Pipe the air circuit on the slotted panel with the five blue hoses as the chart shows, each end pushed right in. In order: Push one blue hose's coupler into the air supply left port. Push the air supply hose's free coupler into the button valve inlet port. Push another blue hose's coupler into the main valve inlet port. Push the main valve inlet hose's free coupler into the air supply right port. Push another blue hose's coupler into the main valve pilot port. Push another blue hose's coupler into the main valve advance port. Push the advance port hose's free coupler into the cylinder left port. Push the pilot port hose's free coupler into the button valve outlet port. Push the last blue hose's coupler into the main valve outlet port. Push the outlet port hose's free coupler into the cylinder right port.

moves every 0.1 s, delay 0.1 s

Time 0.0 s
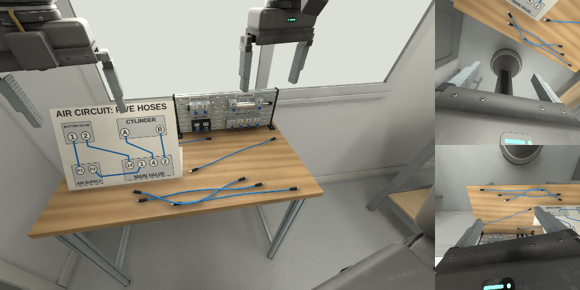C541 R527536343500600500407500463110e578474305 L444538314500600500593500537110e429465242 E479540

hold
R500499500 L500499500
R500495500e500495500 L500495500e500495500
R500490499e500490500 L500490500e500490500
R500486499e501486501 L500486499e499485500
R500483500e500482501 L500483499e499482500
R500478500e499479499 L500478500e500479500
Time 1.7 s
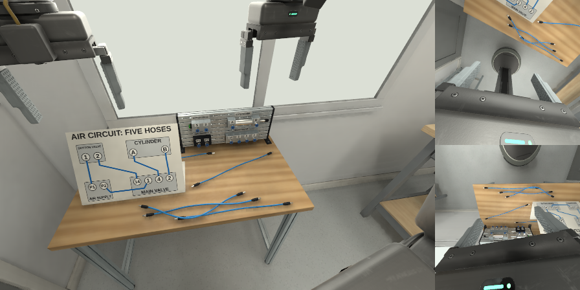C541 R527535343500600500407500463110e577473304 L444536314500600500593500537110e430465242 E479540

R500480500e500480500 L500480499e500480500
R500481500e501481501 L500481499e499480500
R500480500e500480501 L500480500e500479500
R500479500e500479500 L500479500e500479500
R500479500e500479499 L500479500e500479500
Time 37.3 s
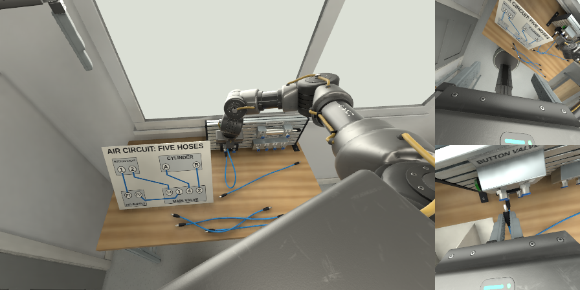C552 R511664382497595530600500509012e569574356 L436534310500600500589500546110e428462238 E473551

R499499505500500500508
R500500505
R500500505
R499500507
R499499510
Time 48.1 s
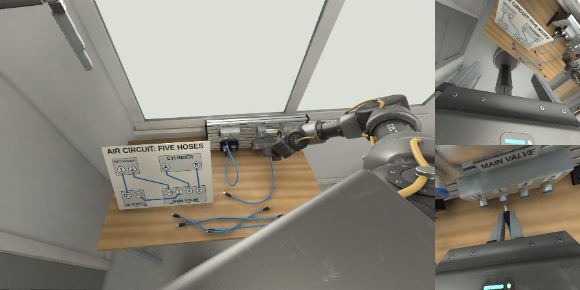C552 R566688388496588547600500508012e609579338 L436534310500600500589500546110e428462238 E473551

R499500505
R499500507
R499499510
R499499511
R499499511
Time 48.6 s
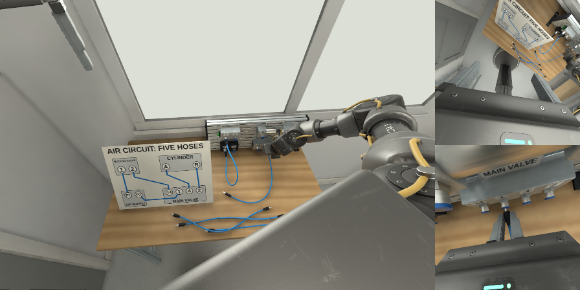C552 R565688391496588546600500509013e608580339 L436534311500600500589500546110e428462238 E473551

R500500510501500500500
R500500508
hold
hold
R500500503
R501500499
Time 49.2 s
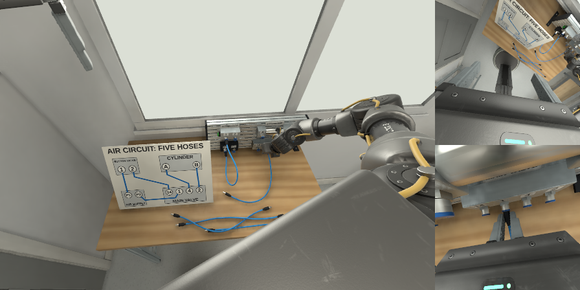C552 R565688393496589546600500509013e607580340 L436534311500600500589500546110e428462238 E473551

R501499498
R500499497
hold
hold
R500499497500500500515
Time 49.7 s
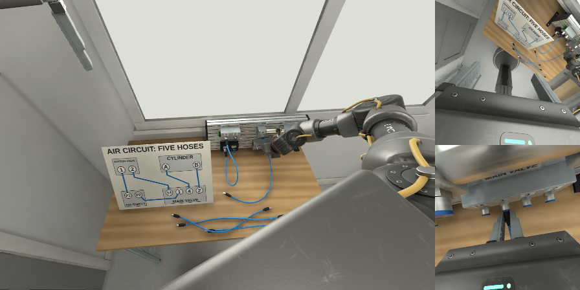C552 R565688392496588547600500509013e608580339 L436534310500600500589500546110e428462237 E473551

R500499497499500500513
hold
hold
R500495498
R500486495e507489499
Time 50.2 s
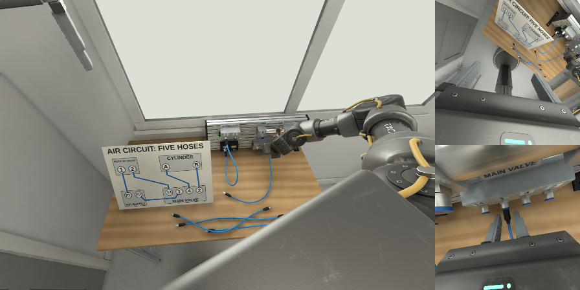C552 R565688391496588546600500509026e608580339 L436534310500600500589500546110e428462238 E473551

R501476490501498500500e514482496
R501467482502494501500
R500466471502490501504
R495469462502486502500
R488477456502483502500
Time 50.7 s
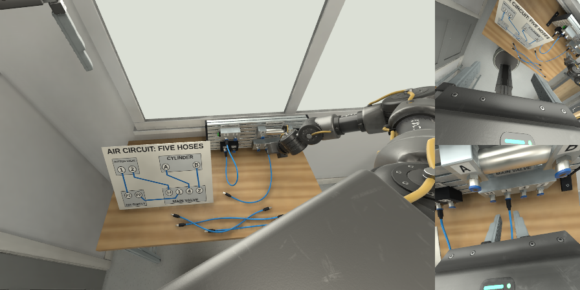C552 R565673381490587548598501520026e618570334 L436535310500600500589500546110e428462238 E473551

R479487454502482502500
R471494453502482502500
R467499454502482502500
R465502455501482502500
R464504456501482502500
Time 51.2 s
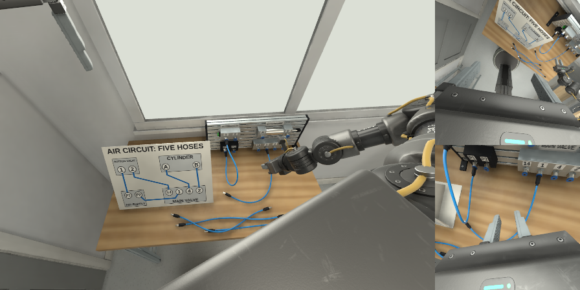C552 R552668356471585545586502551030e626569327 L436534310500600500589500546110e428462238 E473551

R463507459501483502500e487520507
R461511461501482502500e481525510
R460518468502483502500
R461528475502484501500
R465532483503486501500
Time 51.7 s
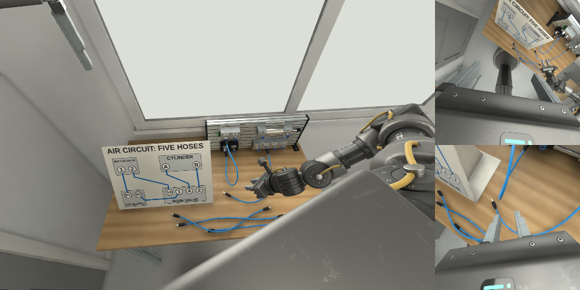C552 R531674335456583535565503576030e618581330 L436534310500600500589500546110e428462238 E473551

R471532490503489501500
R478527495502492501500
R485521499501495500500
R491512501
R496505501
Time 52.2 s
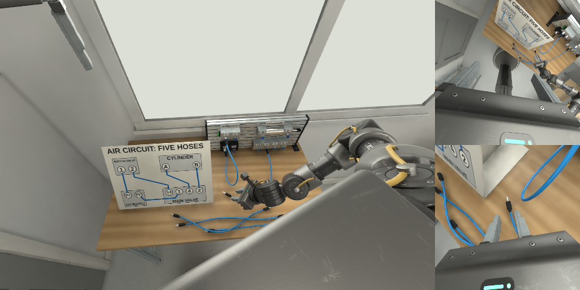C552 R518689332450581530552500586030e604596332 L436534310500600500589500546110e428462238 E473551

hold
hold
R497505503501499500500
R493511506501498500500e489504505
R491514507500498500500
R490514508500498500500
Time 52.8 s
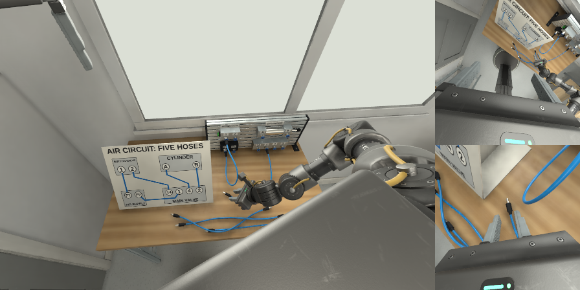C552 R516692333449581530550499586030e601598334 L436534310500600500589500546110e428462238 E473551

R491512508
R493510506
R495508504
R497506503
hold
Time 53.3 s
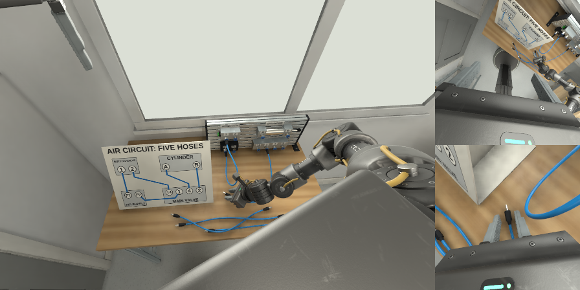C552 R512698337449581529549500587030e595602335 L436534310500600500589500546110e428462238 E473551

hold
R500500500500500500470
hold
hold
hold
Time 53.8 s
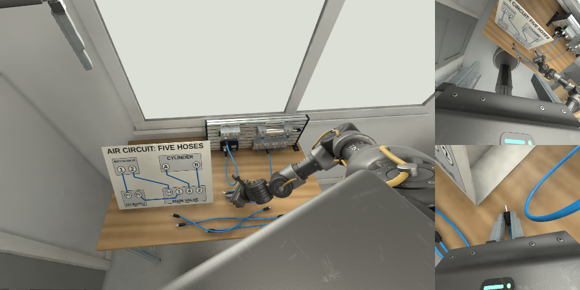C552 R512699337449581529549500587013e595602335 L436534310500600500589500546110e428462238 E473551

hold
hold
R504493496
R509486492
R514480491499502502500
R518475491497505505500
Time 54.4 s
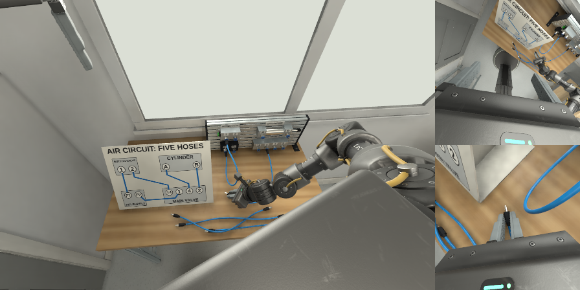C552 R514695335449581529549500587012e598600334 L436534310500600500589500546110e428462237 E473551

R521473494495509507500
R522473499495512509500
R522475505495514509500
R520475511494515509500
R512472521495516508500
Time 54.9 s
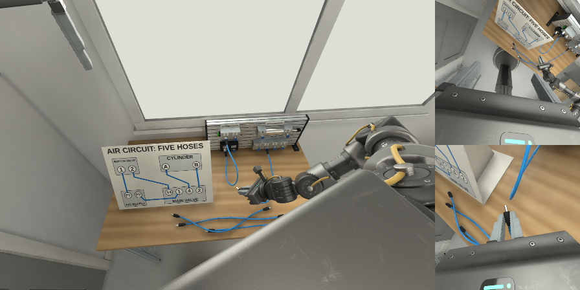C552 R526681335444576533565515574012e613591329 L436534310500600500589500546110e428462238 E473551

R503469531496517507500e508479504
R496469538497518505500
R493473541497518504500
R494485544498518504500
R497498547498518503500
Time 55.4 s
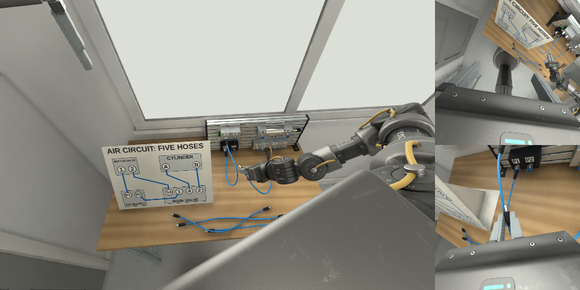C552 R526665353449572546583528548012e617581331 L436534310500600500589500546110e428462238 E473551

R499516544497518502500
R499529538496517501500
R497534531496516500500
R495535526496514500500
R494530521497510500500e473516509
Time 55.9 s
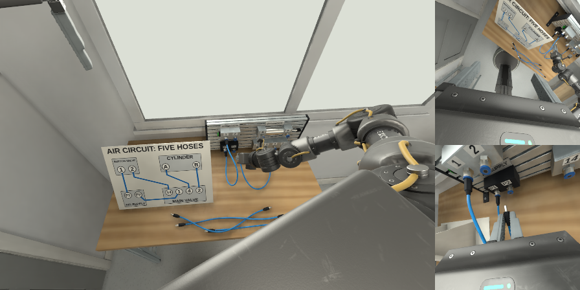C552 R525678375463574556593533517012e606586337 L436534310500600500589500546110e428462237 E473551

R494522517498506500500
R495514513499503500500
R497509509
hold
R499501501
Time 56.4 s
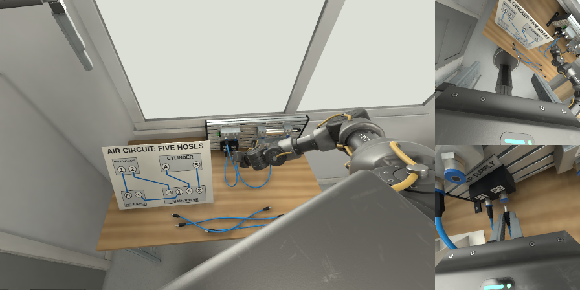C552 R522688383467576556594534509012e596593340 L436534310500600500589500546110e428462238 E473551

hold
hold
R500500502500501500500
R500500504499501500500
R499500505
R499500505500500500508
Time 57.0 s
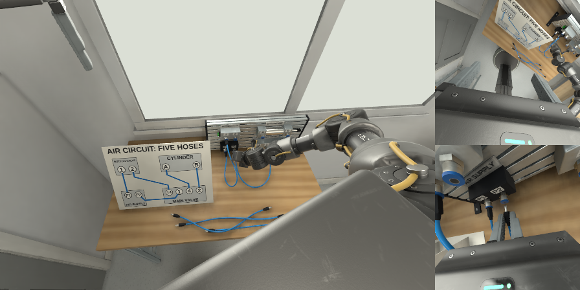C552 R522688384468576556594534508012e595593340 L436534310500600500589500546110e428462238 E473551

R499499505
R500499505
R500500507
R499500510
R499500511
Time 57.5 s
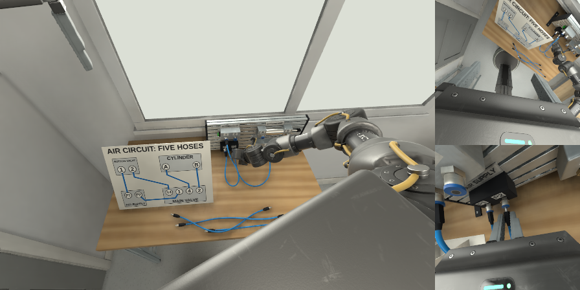C552 R522688387467576556594534508013e594593341 L436534310500600500589500546110e428462238 E473551

R499500511
R499500510
hold
hold
hold
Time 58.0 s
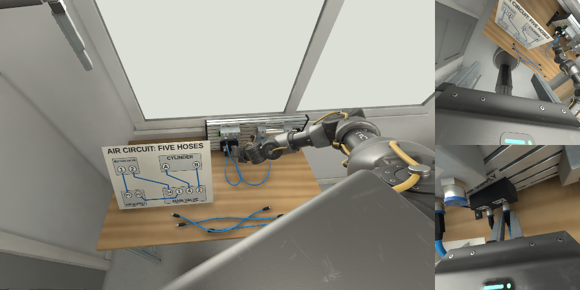C552 R521688389467577555594534508013e593593342 L436534311500600500589500546110e428462238 E473551

R500499503
R500499499
R500499498
R500499497
hold
hold
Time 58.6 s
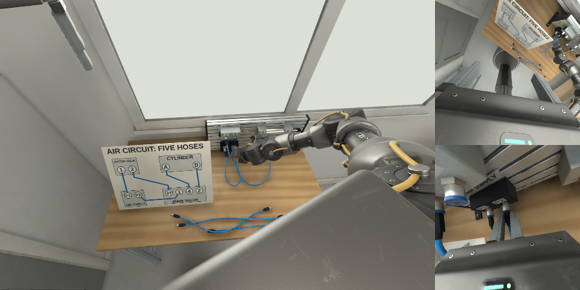C552 R521688388468576556594534508013e594593341 L436534310500600500589500546110e428462237 E473551

R500499497500500500515
R500499497500500500513
hold
hold
R502496498
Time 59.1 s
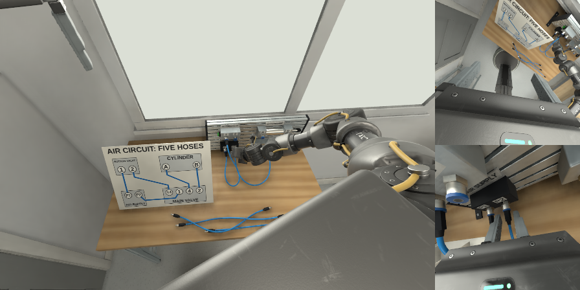C552 R521687388468576556594534508026e594593341 L436534310500600500589500546110e428462238 E473551

R505487495
R510476491500502500500
R514466486501505501500
R513470487501505501500
R506486493e514501490
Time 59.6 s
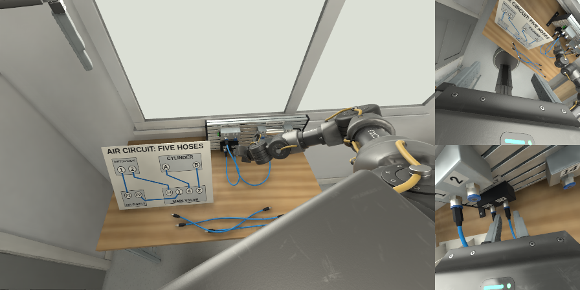C552 R526678384470576558594534504026e602587339 L436534310500600500589500546110e428462237 E473551

R500497499e509513487
Re508516486
Re507516486
Re506516485
Re505516485
